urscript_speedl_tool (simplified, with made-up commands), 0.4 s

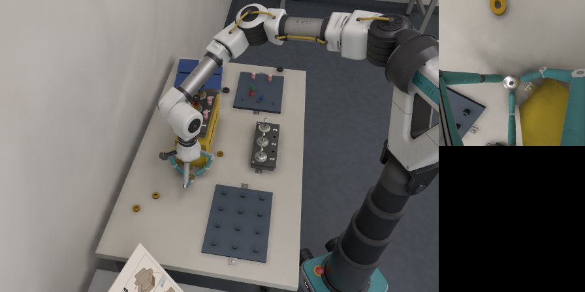R -82 1079 822, 0 100 -1, 7 1 100, 39, tips 0 -26 168, 22 13 168, -22 13 167. Base. Camera 1063, 1 74 67, 100 -2 0

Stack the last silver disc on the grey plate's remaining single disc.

speedl(in_tool([-0.001, 0.000, 0.004, 0.00, 0.00, 0.00]), a=5)
rq_move(203)
set_thumb([0.000, 0.007, 0.001])
set_index([-0.006, -0.003, 0.000])
set_middle([0.005, -0.002, 0.000])
set_base([0.000, 0.000, 0.000])
